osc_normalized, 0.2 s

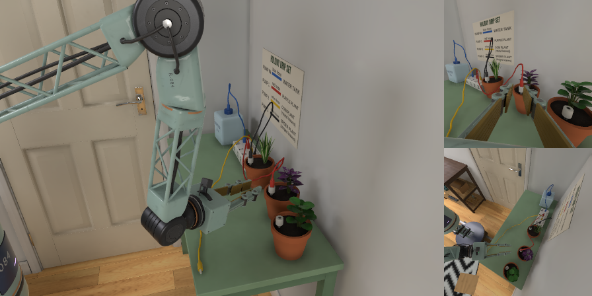R 839 79 163, 82 53 -21, 52 -85 -12, 30. Camera 572 -754 776, 19 86 -47, 97 -22 -3

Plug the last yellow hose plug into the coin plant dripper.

[-0.096, -0.037, 0.006, 0.107, 0.180, 0.249, 0.66]
